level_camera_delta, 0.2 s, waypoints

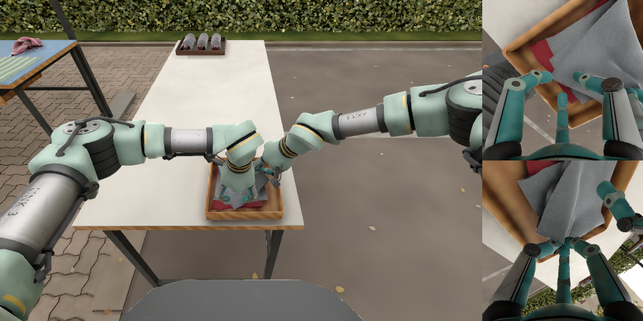R 61 524 488, -40 85 34, -65 -52 55, 0, tips 0 -8 148, 7 5 149, -4 6 148. L -15 540 400, -7 99 15, 0 -15 99, 38, tips 0 27 147, 24 -14 146, -23 -14 146. Base. Head 0 45. Camera 1422, 0 71 70, 100 0 0

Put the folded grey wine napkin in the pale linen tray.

R504497501501498501513t500518490i479487485m519486486 L505505498503504500499t500500500i499500500m500500500 B500500500 E500500
